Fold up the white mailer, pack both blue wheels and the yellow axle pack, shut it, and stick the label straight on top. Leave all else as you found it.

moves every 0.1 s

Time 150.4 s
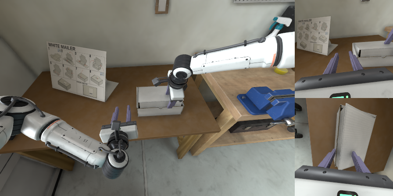C549 R526618346499597524496476597067e586521295 L469613331490531595599494512043e410564289 E500549

R500504494477499499500
R500506495477500499500
R500508496480500499500
R500510497485500500500e479517507
R501510497492500500500e487509504
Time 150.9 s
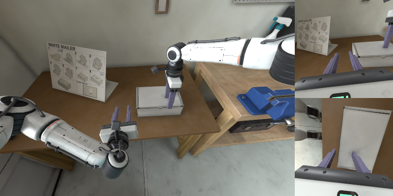C550 R526621345500599489495511599067e575530300 L469613331490531595599494512043e410564288 E500549

R501509498497500499500
R501507499
R501503499
R501495499
R501486500
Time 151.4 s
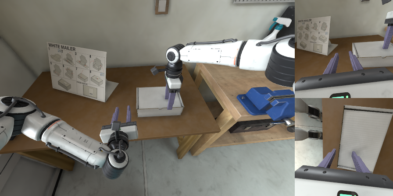C550 R526621344501599488495512599067e574531300 L469614330490531595599494512043e410564288 E500549

R502481501500504500500
R503481502500508500469
R504483503501513500500
R505483505502518500500
R507486506503523500500e510488496
